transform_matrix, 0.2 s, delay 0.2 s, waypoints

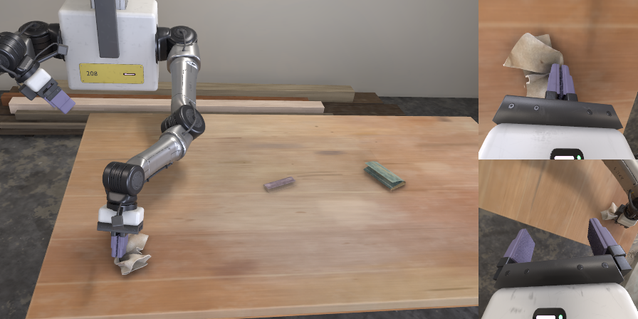R 459 -83 1008, -7 60 -80, 84 47 27, 94. L 772 78 781, 46 -8 -88, -18 -98 0, 3. Camera 1562 210 1584, -82 14 -56, 12 99 8
right matrix: -0.535 0.842 -0.071 0.459 0.653 0.466 0.597 -0.083 0.535 0.273 -0.799 1.008; gripper: 0.094
left matrix: 0.871 -0.180 0.458 0.772 -0.159 -0.984 -0.084 0.078 0.466 0.000 -0.885 0.781; gripper: 0.003

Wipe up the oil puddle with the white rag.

right matrix: -0.535 0.842 -0.071 0.458 0.653 0.465 0.597 -0.083 0.536 0.273 -0.799 1.008
left matrix: 0.870 -0.177 0.460 0.742 -0.155 -0.984 -0.086 0.069 0.468 0.003 -0.884 0.777; gripper: 0.000
